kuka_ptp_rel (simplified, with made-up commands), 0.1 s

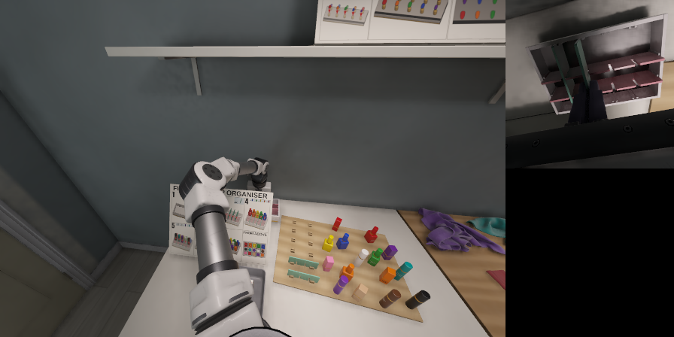R joints -31 103 125 69 63 64 -26, 868 42 77, 0 0 -100, -1 -100 0, 2. Torso joints 682. Base. Camera 257 9 711, 82 8 -57, 10 -99 0

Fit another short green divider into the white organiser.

PTP_REL {A1 -0.15, A2 -0.01, A3 0.10, A4 0.20, A5 0.28, A6 -0.31, A7 0.29}
GRIP(0.1)
